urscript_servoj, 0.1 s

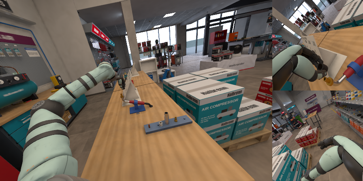R joints 21 105 59 144 -127 108 -62, 384 -243 340, 73 58 -36, 57 -81 -14, 81, tips 13 -10 103, 18 89 104, 3 90 105. L joints 116 112 -86 87 97 -76 59, 531 610 235, 18 13 -97, -81 -54 -22, 15, tips 13 -24 104, 20 -52 105, 5 -51 105. Torso joints 142. Base. Head 47 12. Camera 203 69 437, 59 72 -37, 71 -68 -19
servoj([0.3741, 1.8284, 1.0312, 2.5087, -2.2183, 1.8825, -1.0821]) # right
rq_move(0) # right
set_thumb([0.013, -0.010, 0.103]) # right
set_index([0.018, 0.089, 0.104]) # right
set_middle([0.003, 0.090, 0.105]) # right
servoj([2.0160, 1.9578, -1.4950, 1.5195, 1.7016, -1.3289, 1.0270]) # left
rq_move(207) # left
set_thumb([0.013, -0.024, 0.104]) # left
set_index([0.020, -0.052, 0.105]) # left
set_middle([0.005, -0.051, 0.105]) # left
set_torso([0.142])
set_base([0.000, 0.000, 0.0000])
set_head([0.8234, 0.2056])

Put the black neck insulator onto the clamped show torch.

servoj([2.0073, 1.8853, -1.4976, 1.2618, 1.9084, -1.4165, 0.8179]) # left
rq_move(255) # left
set_thumb([0.013, -0.028, 0.103]) # left
set_index([0.019, -0.050, 0.105]) # left
set_middle([0.005, -0.050, 0.104]) # left
set_base([0.000, 0.000, -0.0005])
